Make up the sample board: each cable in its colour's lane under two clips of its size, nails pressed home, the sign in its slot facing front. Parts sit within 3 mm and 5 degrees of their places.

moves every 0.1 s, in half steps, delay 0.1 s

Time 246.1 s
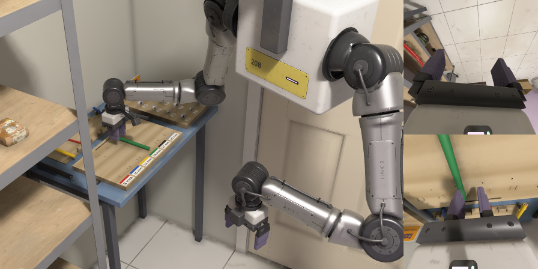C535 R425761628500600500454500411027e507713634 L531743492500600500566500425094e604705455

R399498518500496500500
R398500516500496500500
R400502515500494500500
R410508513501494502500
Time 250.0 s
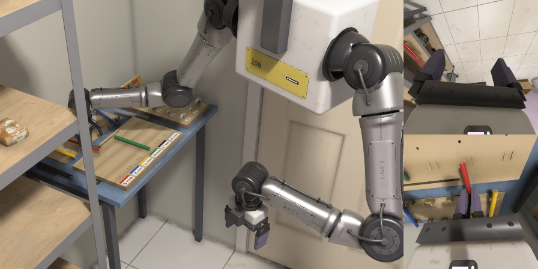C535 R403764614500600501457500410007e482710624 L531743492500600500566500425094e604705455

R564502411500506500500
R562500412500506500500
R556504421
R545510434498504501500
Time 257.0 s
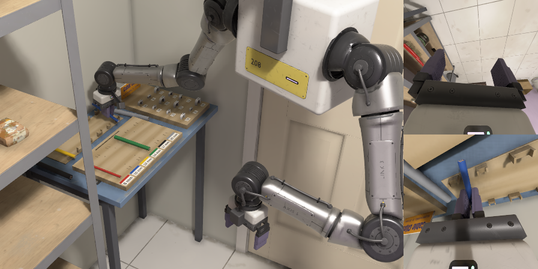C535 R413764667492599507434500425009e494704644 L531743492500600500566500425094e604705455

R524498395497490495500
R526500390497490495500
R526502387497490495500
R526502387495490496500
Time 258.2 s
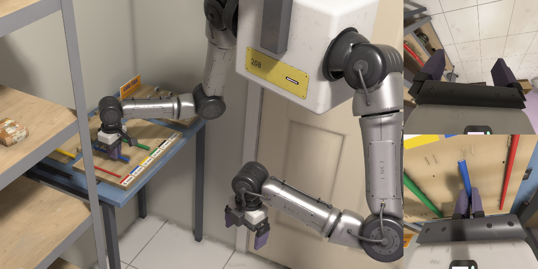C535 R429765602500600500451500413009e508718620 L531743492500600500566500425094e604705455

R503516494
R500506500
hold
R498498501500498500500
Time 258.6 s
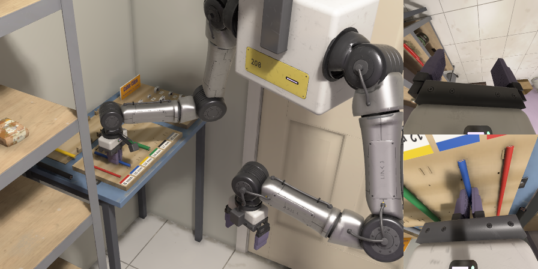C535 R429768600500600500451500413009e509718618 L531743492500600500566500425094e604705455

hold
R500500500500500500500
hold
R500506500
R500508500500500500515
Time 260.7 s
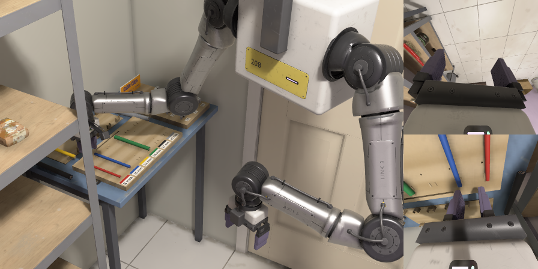C535 R403761607501600500452500412030e483712618 L531743492500600500566500425094e604705455

R404504526
R418510523
R448516514
R474518506
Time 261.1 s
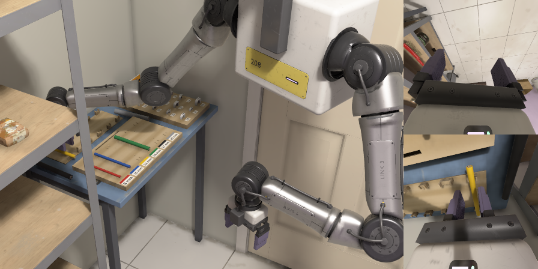C535 R382762613501600500452500412030e463701614 L531743492500600500566500425094e604705455

R492514502
hold
hold
R507506496
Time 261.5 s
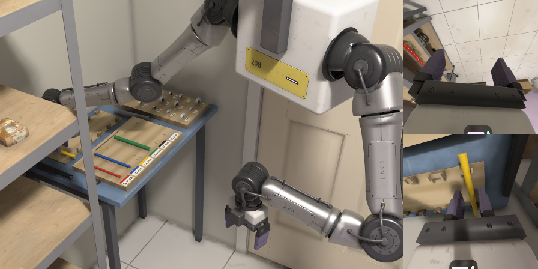C535 R379765614500600500452500412030e458697613 L531743492500600500566500425094e604705455

R511514491
R510522494
R503522498
R498514501
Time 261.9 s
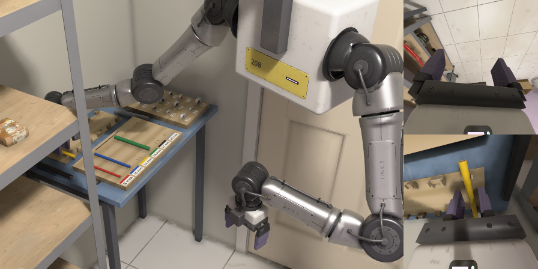C535 R381767613500600500452500412030e459699612 L532743492500600500566500425094e604705455

hold
R500500500
R500500500500500500470
hold
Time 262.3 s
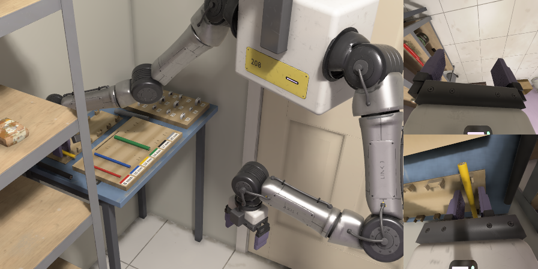C535 R381769613500600500452500412030e458698612 L531743492500600500566500425094e604705455

hold
hold
hold
hold
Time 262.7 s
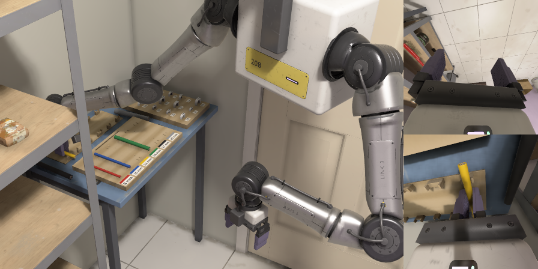C535 R381769613500600500452500412011e458698612 L531743492500600500566500425094e604705455

R500498500
R500488500
R502480499
R518480499
R539482500
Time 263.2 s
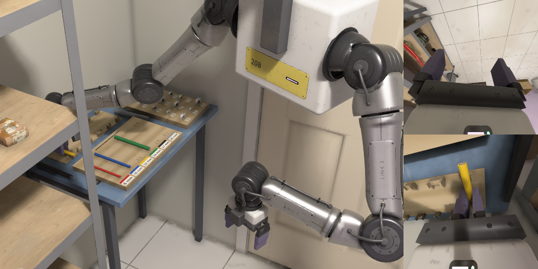C535 R381767613500600500452500412011e459699612 L531743492500600500566500425094e604705455

R567488500
R586496500
R597500499
R601500498
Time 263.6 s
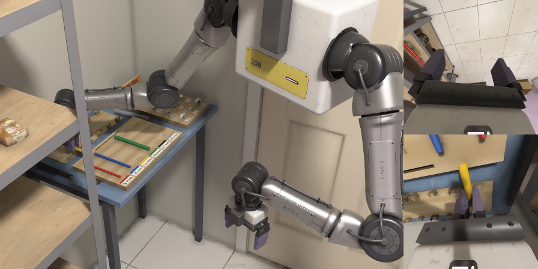C535 R393764613500600500452500412011e474707618 L531743492500600500566500425094e604705455

R604502499
R605502501
R604502499
R599502500
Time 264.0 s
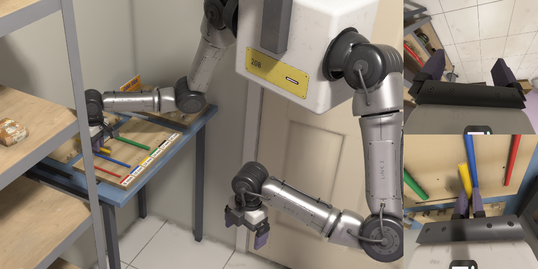C535 R415764613500600500452500412011e496715623 L531743492500600500566500425094e604705455

R586506500
R570510501
R544514500
R521516499
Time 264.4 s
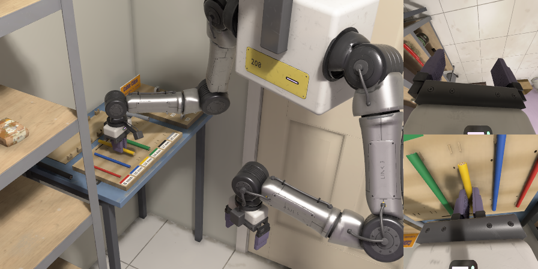C535 R433765613500600500452500412011e514717625 L532743492500600500566500425094e604705455

R506512499
hold
R500500500
hold
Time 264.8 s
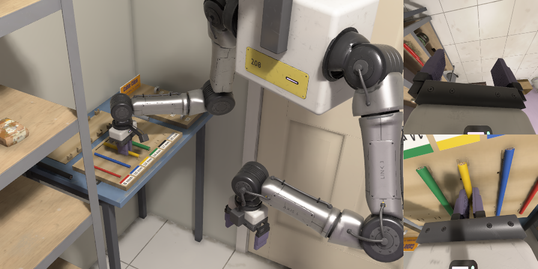C535 R436768613500600500452500412011e517717625 L531743492500600500566500425094e604705455

hold
R505502497
R510504494
R511506496
R503508498500500500515
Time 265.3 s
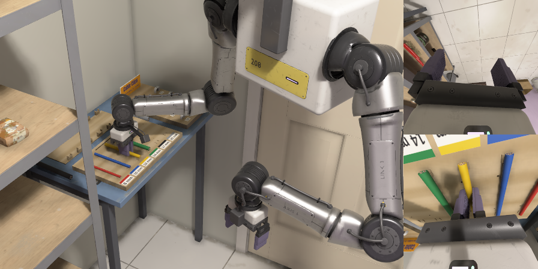C535 R437768612500600500452500412011e518717625 L531743492500600500566500425094e604705455

hold
hold
hold
hold
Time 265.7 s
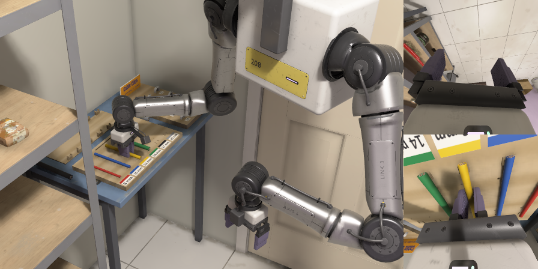C535 R437769612500600500452500412019e518717625 L531743492500600500566500425094e604705455

hold
R500498500
R500490500e501498509
R502480503500500500504
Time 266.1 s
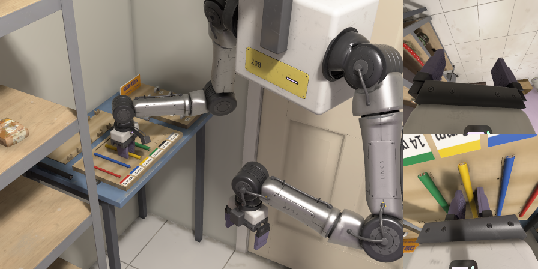C535 R438768612500600500452500412026e518717625 L531743492500600500566500425094e604705455

R506470515
R512466528
R519478549
R525494562
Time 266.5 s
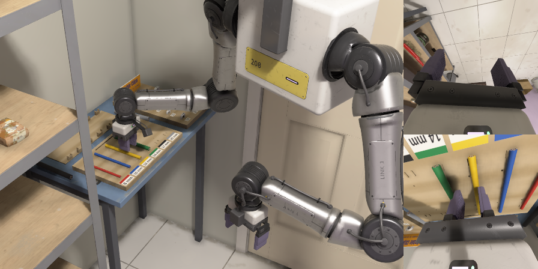C535 R439762616500600500452500412030e519716628 L531743492500600500566500425094e604705455

R521516552
R514530531
R505534513
R502526503
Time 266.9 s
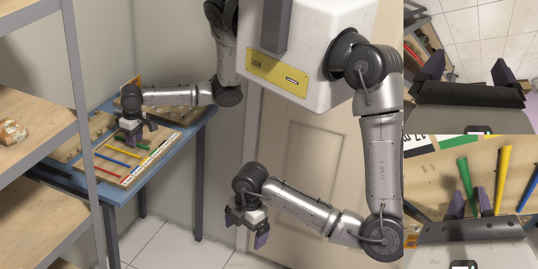C535 R443766625500600500452500412030e524714633 L531743492500600500566500425094e604705455

R500514500
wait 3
R500500500500500500470
hold
hold
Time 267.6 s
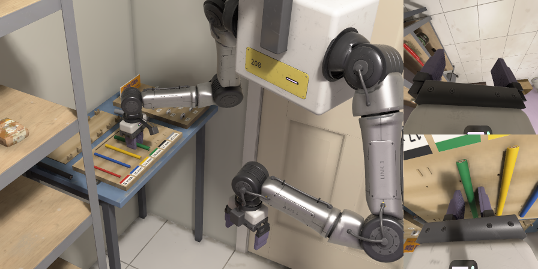C535 R443769625500600500452500412030e524714632 L531743492500600500566500425094e604705455

hold
hold
hold
hold
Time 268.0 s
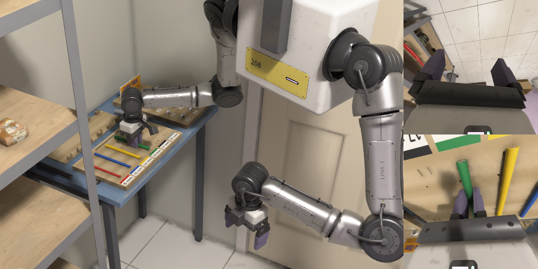C535 R443769625500600500452500412013e524714632 L531743492500600500566500425094e604705455

hold
hold
R503498498
R505498497
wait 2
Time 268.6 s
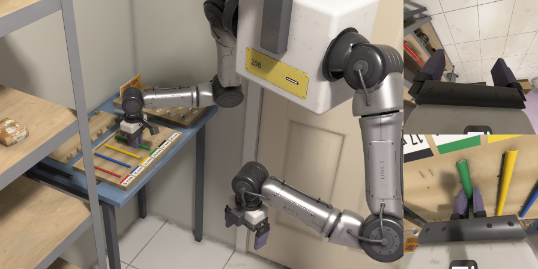C535 R444769625500600500452500412013e525714632 L531743492500600500566500425094e604705455

hold
hold
R500502500500500500515
hold
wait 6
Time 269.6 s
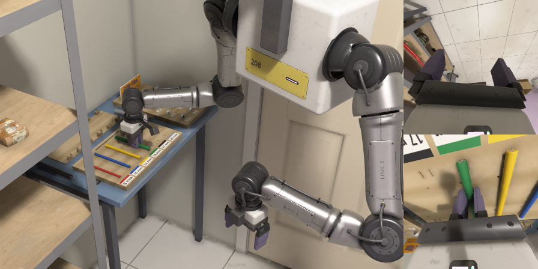C535 R444769625500600500452500412020e525714632 L531743492500600500566500425094e604705455

R500498500
R500490500
R499480498
R489470485
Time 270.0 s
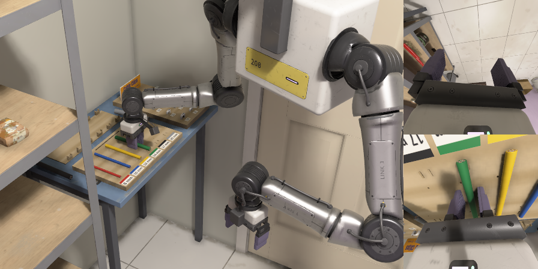C535 R444768625500600500452500412028e525714632 L531743492500600500566500425094e604705455

R479468468
R467476443
R456488426
R450500416
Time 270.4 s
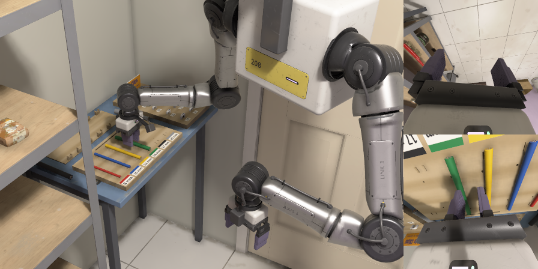C535 R440762619500600500452500412028e521715630 L531743492500600500566500425094e604705455

R452508419
R464518438
R477528460
R489532481
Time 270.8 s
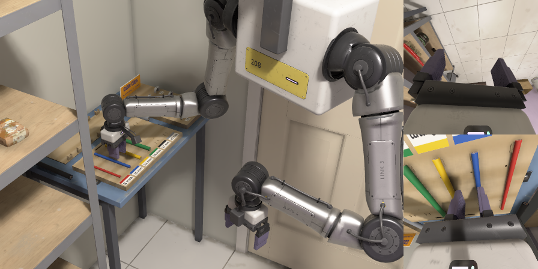C535 R430764602500600500452500412028e510718621 L531743492500600500566500425094e604705455

R499528494
hold
R501504502
hold
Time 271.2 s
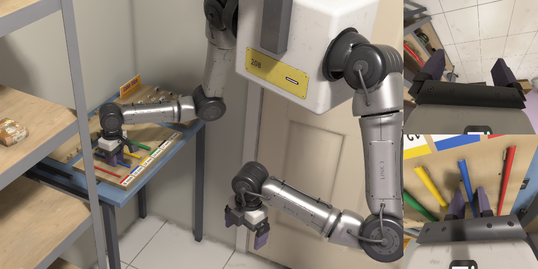C535 R429769600500600500452500412028e508718618 L531743492500600500566500425094e604705455

hold
R500500500500500500472
hold
hold
hold
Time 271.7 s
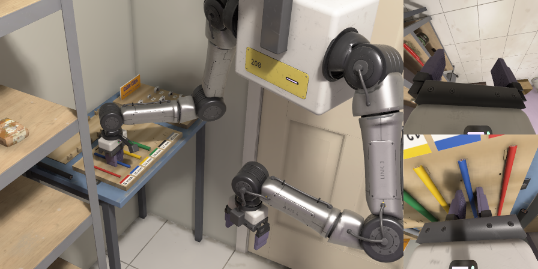C535 R429769600500600500452500412020e508718618 L531743492500600500566500425094e604705455

hold
hold
hold
R503500498
R505498497
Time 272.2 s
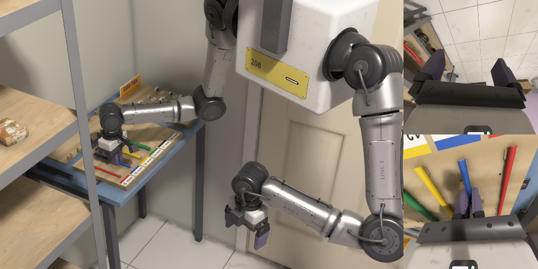C535 R429769600500600500452500412009e508718618 L531743492500600500566500425094e604705455

hold
hold
hold
R502500499
R502502499500500500515
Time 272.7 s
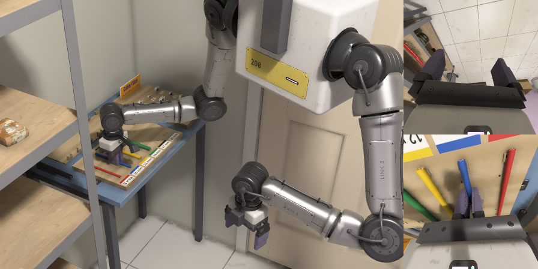C535 R430769600500600500452500412009e509718618 L531743492500600500566500425094e604705455

R502502499
hold
hold
hold
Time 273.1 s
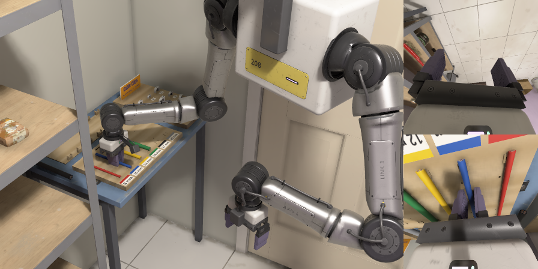C535 R430769600500600500452500412021e509718618 L531743492500600500566500425094e604705455

hold
R500498500
R500488500
R496478500500500500511
R476470495
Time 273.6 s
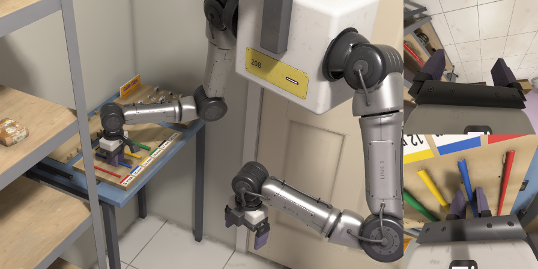C535 R430768599500600500452500412024e509718618 L531743492500600500566500425094e604705455

R453466491
R425474486
R405488484
R397496482
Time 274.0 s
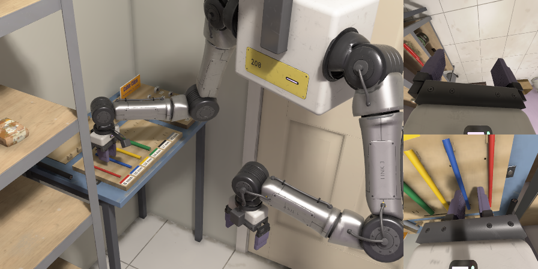C535 R421762598500600500452500412031e500718617 L532743492500600500566500425094e604705455

R396498480
R396500480501502502500
R398500481
R407502483
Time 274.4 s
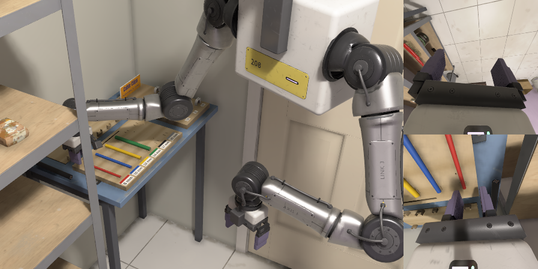C535 R399762594501600500451501413035e479712609 L531743492500600500566500425094e604705455

R422504486
R446510490
R471512494
R489510497
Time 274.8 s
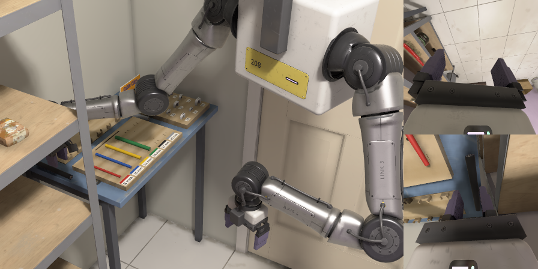C535 R382763591500600501451501413035e462702602 L531743492500600500566500425094e604705455

hold
hold
hold
R502512499
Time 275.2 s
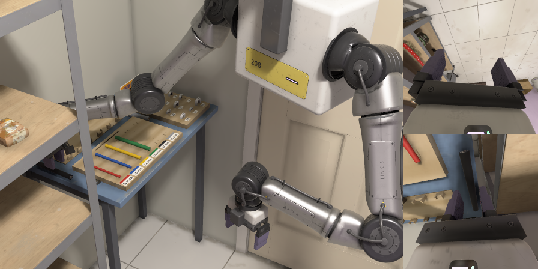C535 R380764590500600501451501413035e460701601 L531743492500600500566500425094e604705455

R501526497500502500500
R499534498
R499536498
R500530500
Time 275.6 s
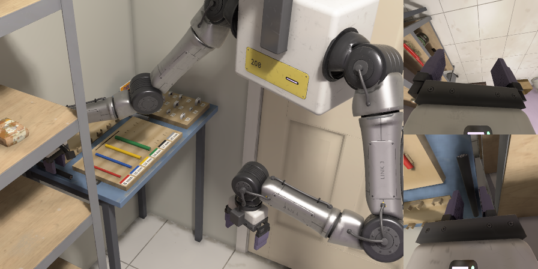C535 R381769590500600501450501413035e459700600 L531743492500600500566500425094e604705455

R500520500
R500510500
hold
hold
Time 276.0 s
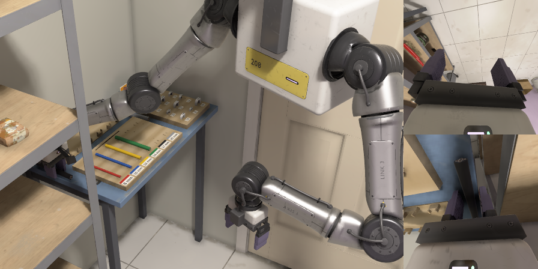C535 R380773590500600501450501413035e457699599 L531743492500600500566500425094e604705455

R500500500498500501465
hold
hold
hold
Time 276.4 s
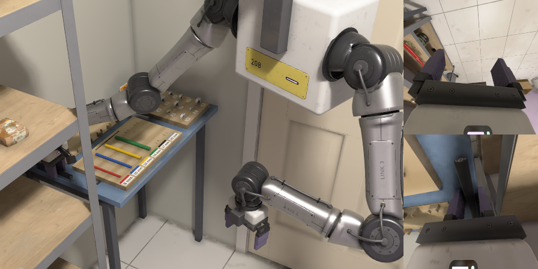C535 R380773590499600500450500413025e457699599 L531743492500600500566500425094e604705455

hold
hold
R500498500
R500486500
R501474502
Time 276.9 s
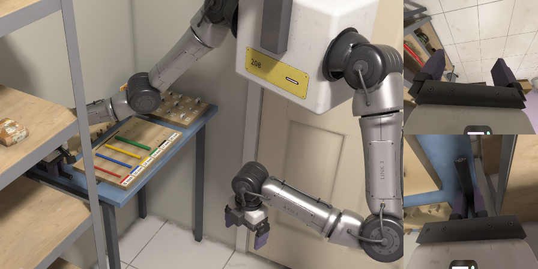C535 R380773590500600500450500413016e457699599 L531743492500600500566500425094e604705455

R506462506
R516460511
R541470527
R567486542
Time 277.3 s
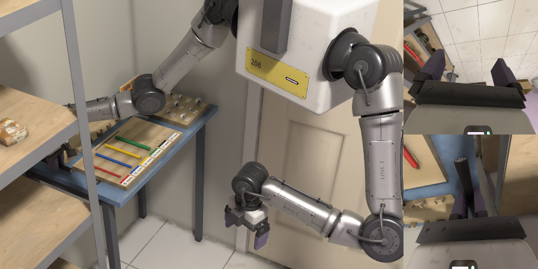C535 R382766591499600500450500413016e461702602 L531743492500600500566500425094e604705455

R587498558
R593500564
R595500567
R597502566501498497500
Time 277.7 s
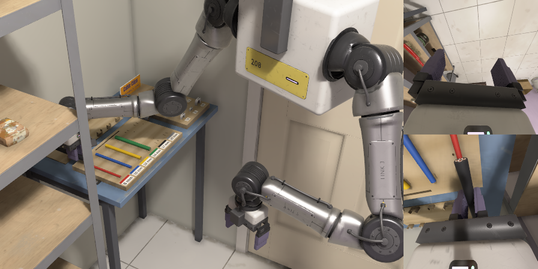C535 R398764602499600500450499413016e479711614 L532743492500600500566500425094e604705455

R597502566
R596502564
R597500566500500500500
R597500566
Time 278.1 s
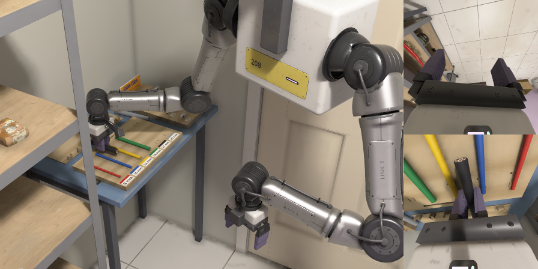C535 R419764616500600500451500413016e500715626 L531743492500600500566500425094e604705455

R596500564
R593502564
R586504559
R574508551500498500500
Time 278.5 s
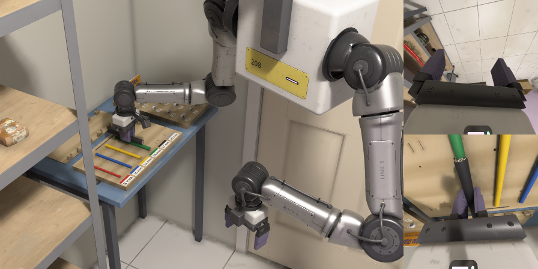C535 R439764630500600500451500413016e521713634 L531743492500600500566500425094e604705455

R549514532
R525518515
R508512505
hold
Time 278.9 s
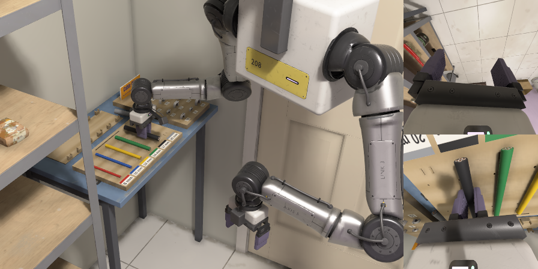C535 R451767637500600500452500412016e532711638 L532743492500600500566500425094e604705455

hold
hold
R497506499
R496510500500500500515
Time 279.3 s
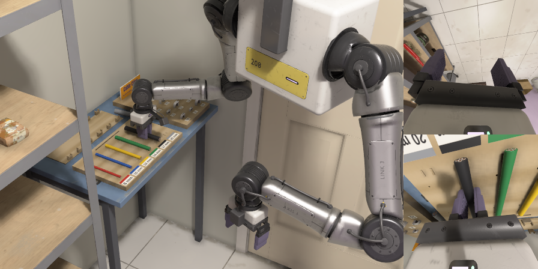C535 R451767638500600500452500412016e532711638 L531743492500600500566500425094e604705455

hold
hold
hold
hold
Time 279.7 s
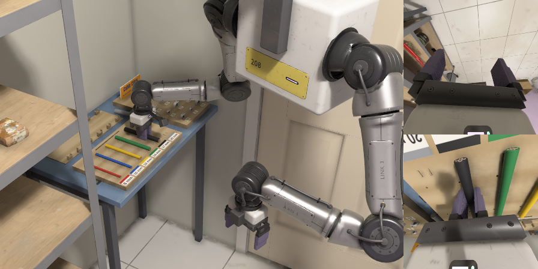C535 R450769638500600500452500412020e531711637 L531743492500600500566500425094e604705455

hold
R500498500
R500488500
R499476505500500500507
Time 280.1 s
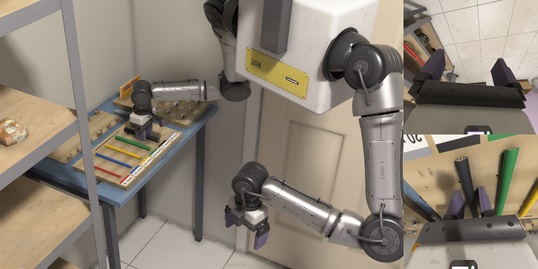C535 R450769638500600500452500412031e531711637 L531743492500600500566500425094e604705455

R493470523
R486470543500496500500
R477478571500494500500
R470490594500494500500
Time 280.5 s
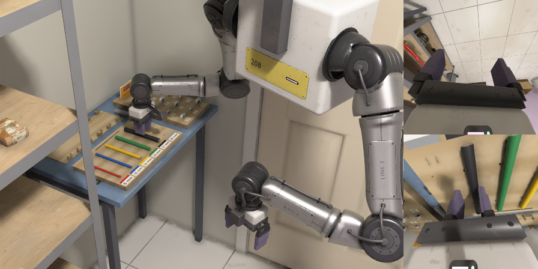C535 R449763642500600500453500412031e530709641 L531743492500600500566500425094e604705455

R465496606500492500500
R465498606500492500500
R467500598500492500500
R472504586502494499500
